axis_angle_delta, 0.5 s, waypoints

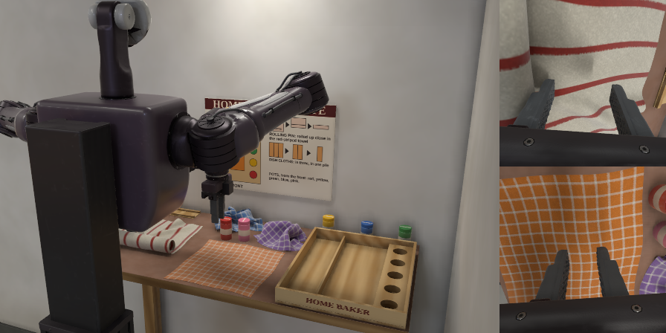R 370 -87 130, 0 0 -100, 100 -1 0, 28. L 404 218 40, 52 0 -86, 86 0 52, 57. Base. Camera -828 -661 672, 89 35 -28, 37 -93 0

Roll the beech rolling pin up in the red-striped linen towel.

right position: 0.0 0.1 0.1; rotation: 0.54 0.38 -0.75 0.5
left position: -0.6 -0.1 -1.2; rotation: 0.45 0.09 -0.89 0.5; gripper: 5.2
base: 0.0 -0.1 0.0
